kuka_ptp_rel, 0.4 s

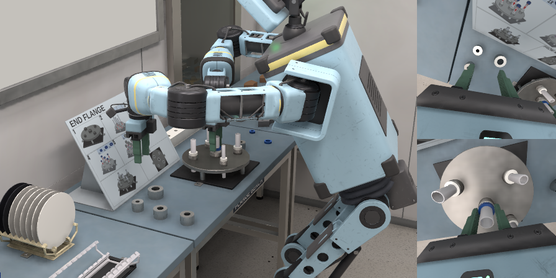R joints 120 20 -106 119 -95 76 -71, 368 -39 92, -1 0 -100, -17 -99 0, 34. L joints 127 48 -103 101 -85 83 -128, 517 258 165, 0 0 -100, -1 -100 0, 53. Torso joints 400. Base. Camera -121 1867 908, 24 -90 -37, -97 -26 -1

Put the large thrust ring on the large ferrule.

R: PTP_REL {A1 0.01, A2 -0.04, A3 0.00, A4 0.03, A5 -0.02, A6 0.02, A7 0.08}
R: GRIP(47.5)
L: PTP_REL {A1 0.02, A2 0.04, A3 0.01, A4 0.07, A5 -0.01, A6 0.00, A7 0.04}
